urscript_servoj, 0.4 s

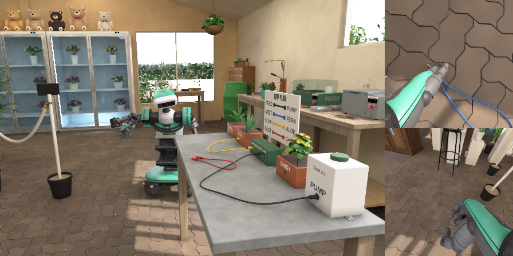R joints 82 76 -38 136 57 -112 140, 536 -317 751, 42 20 -88, 9 -98 -18, 13, tips 17 27 107, 17 67 108, 6 43 75, -10 40 66, -21 39 60. L joints 26 24 -53 38 -32 -18 -116, 338 341 90, 78 -8 -62, 54 -42 73, 30, tips 55 -104 75, 26 -144 96, 5 -153 102, -18 -144 99, -40 -123 85. Torso joints 11. Base. Camera 2778 401 1324, -98 -6 -21, -5 100 -2
servoj([1.4251, 1.3245, -0.6611, 2.3761, 0.9984, -1.9500, 2.4425]) # right
rq_move(220) # right
set_thumb([0.017, 0.027, 0.107]) # right
set_index([0.017, 0.067, 0.108]) # right
set_middle([0.006, 0.043, 0.075]) # right
set_ring([-0.010, 0.040, 0.066]) # right
set_little([-0.021, 0.039, 0.060]) # right
servoj([0.4603, 0.4135, -0.9186, 0.6591, -0.5517, -0.3203, -2.0196]) # left
rq_move(177) # left
set_thumb([0.055, -0.104, 0.075]) # left
set_index([0.026, -0.144, 0.096]) # left
set_middle([0.005, -0.153, 0.102]) # left
set_ring([-0.018, -0.144, 0.099]) # left
set_little([-0.040, -0.123, 0.085]) # left
set_torso([0.011])
set_base([0.000, 0.000, 0.0000])

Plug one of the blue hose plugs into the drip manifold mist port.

set_middle([0.006, 0.044, 0.075]) # right
set_ring([-0.010, 0.040, 0.067]) # right
servoj([0.4502, 0.4302, -0.9265, 0.6983, -0.5237, -0.3409, -2.0377]) # left
rq_move(179) # left
set_middle([-0.007, -0.152, 0.102]) # left
set_ring([-0.007, -0.147, 0.092]) # left
set_base([0.000, 0.000, -0.0001])
